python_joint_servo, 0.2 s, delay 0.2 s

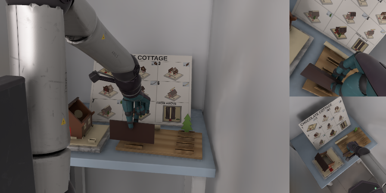R joints 5 6 -5 112 9 25 -13, 518 -48 89, 0 -1 -100, 100 -6 1, 3, tips 15 37 124, 24 55 125, 7 56 125, -10 40 61, -21 39 55. Torso joints 560. Base. Camera -307 -244 430, 94 18 -28, 19 -98 2
arm.servo_j([0.079, 0.109, -0.084, 1.959, 0.153, 0.428, -0.220])
arm.gripper.move(0.003)
arm.move_thumb(0.015, 0.037, 0.124)
arm.move_index(0.024, 0.055, 0.125)
arm.move_middle(0.007, 0.056, 0.125)
arm.move_ring(-0.010, 0.040, 0.061)
arm.move_little(-0.021, 0.039, 0.055)
torso.move(0.560)
base.move(0.000, 0.000, 0.000)

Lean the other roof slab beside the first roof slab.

arm.servo_j([-0.246, 0.095, -0.161, 1.898, -0.572, 0.603, 0.853])
arm.gripper.move(0.000)
arm.move_thumb(0.017, 0.052, 0.119)
arm.move_index(0.022, 0.046, 0.123)
arm.move_middle(0.006, 0.049, 0.121)
arm.move_ring(-0.010, 0.041, 0.058)
arm.move_little(-0.021, 0.040, 0.052)
